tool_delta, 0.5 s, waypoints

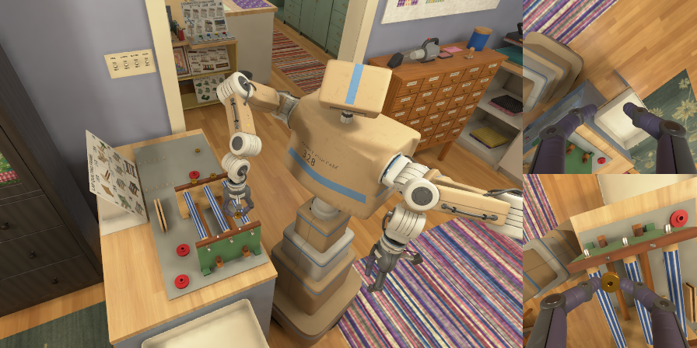R -58 867 706, 0 100 1, -99 1 -11, 22, tips 0 -19 145, 0 19 146. L 326 797 422, -13 99 -12, -17 -14 -98, 34, tips 0 26 146, 0 -25 147. Base. Camera 1116, 2 69 73, 100 -3 0

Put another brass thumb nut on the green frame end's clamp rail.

R510496526500501487485t500512495i500481493 L500500500i500500500 B500500500
